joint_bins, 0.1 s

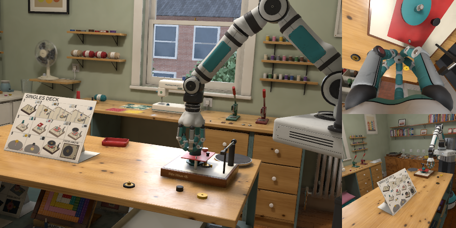R joints -28 37 105 0 38 -148, 522 247 140, 0 0 -100, -100 7 0, 21, tips 0 -19 146, 17 -6 146, 11 15 146, -10 15 146, -17 -6 146. Torso joints 781. Base. Camera -570 1277 538, 75 -63 -17, -64 -77 5

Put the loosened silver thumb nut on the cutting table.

120 135 120 128 129 136 10 128 128 128 128 128 128 128 128 128 128 128 128 128 128 128 128 128 128 128
